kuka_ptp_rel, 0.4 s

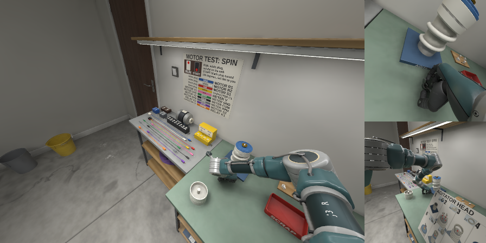R joints 78 36 -123 85 50 -76 140, 546 -262 -3, 1 -1 -100, 34 -94 1, 16, tips 17 25 106, 17 69 108, 6 44 70, -10 40 62, -21 39 56. Torso joints 770. Base. Head 0 35. Camera 142 -4 708, 82 0 -58, 0 -100 0

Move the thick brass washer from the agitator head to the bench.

PTP_REL {A1 4.81, A2 2.64, A3 -0.10, A4 4.99, A5 1.79, A6 -2.46, A7 -1.75}
GRIP(26.0)
SET_thumb({thumb_x -1.1, thumb_y -7.1, thumb_z 0.1})
SET_index({index_x -0.9, index_y 7.2, index_z 0.0})
SET_middle({middle_x 0.0, middle_y -0.6, middle_z 1.0})
SET_ring({ring_x 0.1, ring_y 0.0, ring_z 2.7})
SET_little({little_x 0.2, little_y 0.0, little_z 3.2})
SET_torso({t1 -1.6})
